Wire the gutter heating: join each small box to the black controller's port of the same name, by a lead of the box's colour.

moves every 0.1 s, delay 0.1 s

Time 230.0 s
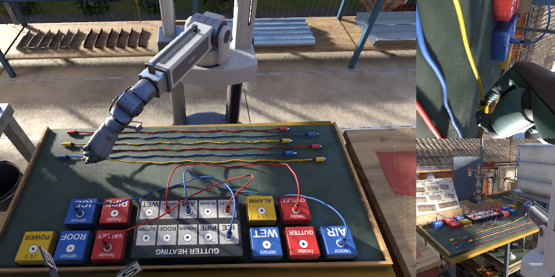C550 R399700396421561500502503400000t514541622i515564622m507534575r492528564l483530556e448665445

Rm500499496
hold
hold
B504500500
B516500500
B528499500
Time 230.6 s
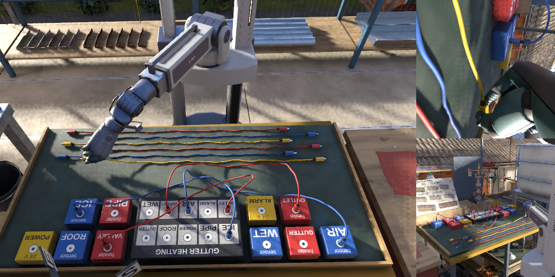C550 R399699394421561500502503400000t514541622i515564622m507533571r492528564l483530556e448665442

B531499500
B523499500
hold
hold
Rt501515494i502483496m500499499
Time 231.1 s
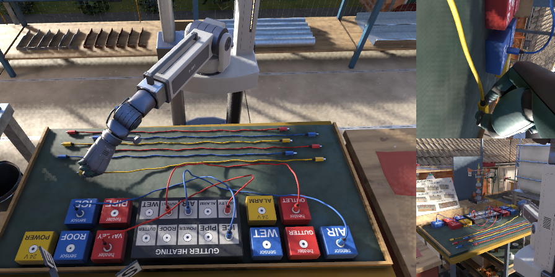C550 R400700384421561500502503400000t514541622i515564622m507533571r492528564l483530556e448665433

hold
hold
Rt502517493i502486496
hold
hold
R506488498500500499500
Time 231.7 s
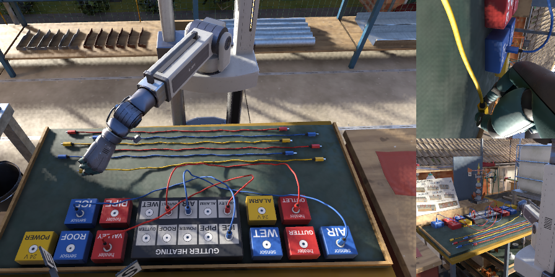C550 R400700384421561500502503400000t513539622i516562622m507532570r492528564l483530556e448665433

R513474495500499496500
R518465491500498492500
R522460486500497487500
R529456481501496482500t503520491i502485496
R535456477502495478500t504524489i503481494
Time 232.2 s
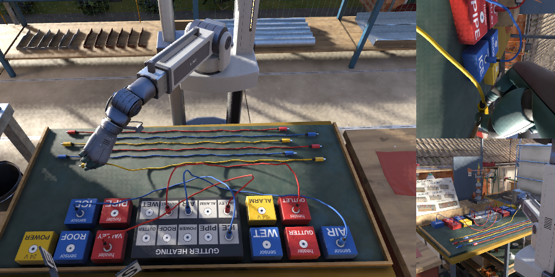C550 R409684380431573498506503400000t513539622i516562622m507532570r492528564l483530556e450645429

R540460474502493475500t504527486i504477492
R544468474502493473500t505529485i505473490
R547476475503493472500t506531482i506469487
R549483476504492473500t507534480i507466485
R549489478505491473500
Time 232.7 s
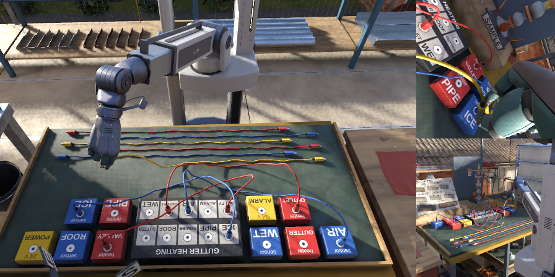C550 R435667367472596497519502402000t513540622i516562622m507532570r492528564l483530556e449623415

R550493479506491473500
R550497480507490473500
R550500481508489474500
R548502481509489475500
R547503481510488476500
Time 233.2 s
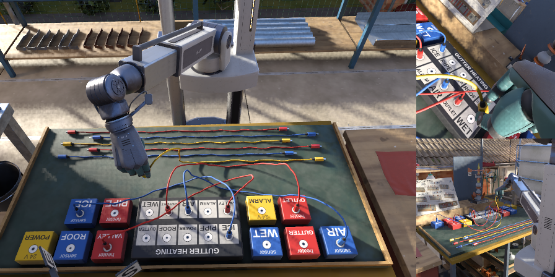C550 R464664357519598509539501408000t513540622i516562622m507532570r492528564l483530556e449623397

R545505480510486477500
R542510477510484479500
R538522472510481483500
R533533469508481487500
R521540476505487492500
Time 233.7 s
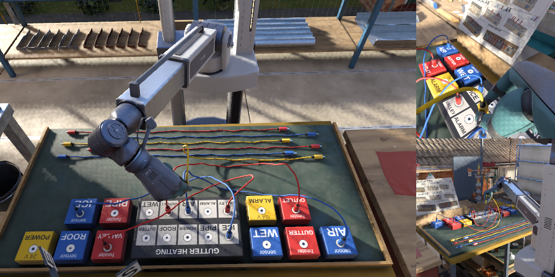C550 R488670346544581538565500424000t513540622i516562622m507532570r492528564l483530556e453637367

R509540487502494497500
R503532496
R501523499500499500500
R500512499t506532482i505470488
R499503499t505524488i504478493m500500499r500500498l500501500
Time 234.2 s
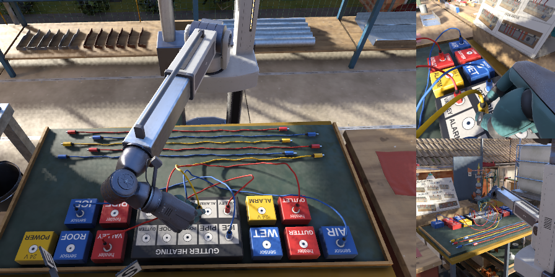C550 R492686342544578545572499431000t513540622i516562622m507532570r492528564l483530556e454651360

R499500500t504516493i502486496
hold
hold
Rl501500501
hold
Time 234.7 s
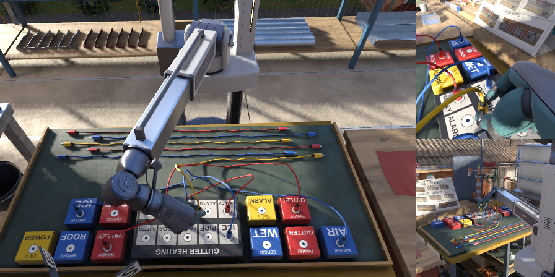C550 R492687342544578544572499431000t514541622i516564622m507533570r492528563l483531556e454651361

hold
R507503506501500502500
R513507512502500503500
R514509513502500503500
R511510510502500503500
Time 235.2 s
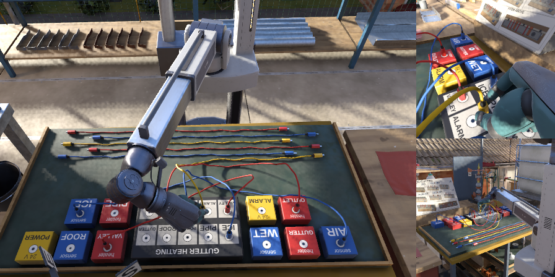C550 R496689345542579546572502431000t514541622i516564622m507533570r493528563l483531556e459653364

R506509505
R501507501t503517492r499501499
R500505500
R500504500
R500504500
